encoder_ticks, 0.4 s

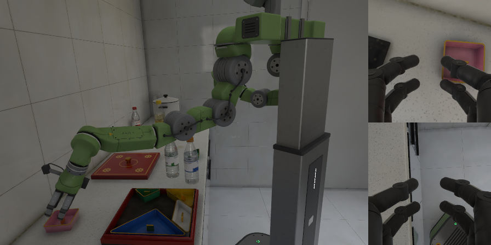R joints -5 -25 96 49 111 132 -91, 532 -242 216, 27 -33 -91, -77 -64 0, 27, tips 18 -22 146, 18 22 146, -18 22 146, -18 -22 146. L joints 77 24 46 27 34 -83 93, 276 839 103, 27 42 -87, 84 -55 0, 27, tips 18 22 146, 18 -22 147, -18 -21 146, -18 23 147. Torso joints 707. Base. Camera -482 943 538, 74 -63 -26, -66 -75 -6
1994,1765,3142,2606,3314,3545,1011,27,18,-22,146,18,22,146,-18,22,146,-18,-22,146,2922,2326,2573,2361,2437,1109,3102,27,18,22,146,18,-22,147,-18,-21,146,-18,23,147,707,0,0,2048

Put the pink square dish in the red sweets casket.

1999,1741,3154,2625,3315,3547,1006,27,18,-22,146,18,22,147,-18,22,147,-18,-22,147,2929,2308,2591,2371,2447,1098,3101,28,18,22,146,18,-22,146,-18,-21,146,-18,23,147,708,31,19,1997
